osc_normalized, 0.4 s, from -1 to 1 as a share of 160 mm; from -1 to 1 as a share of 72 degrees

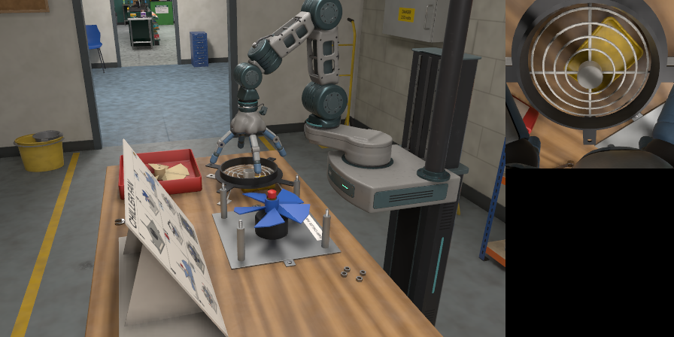R 414 -104 92, 0 0 -100, 0 100 0, 160, tips 0 -112 145, 112 0 145, 0 112 145, -112 0 145. Base. Camera 723 1159 597, -23 -90 -38, -97 25 -1

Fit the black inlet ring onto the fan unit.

[0.004, -0.002, -0.176, 0.000, 0.002, 0.000, -1.00, 0.000, 0.000, 0.000, 0.000, 0.000, 0.000, 0.000, 0.000, 0.000, 0.000, 0.000, 0.000, 0.000, 0.000, 0.000]
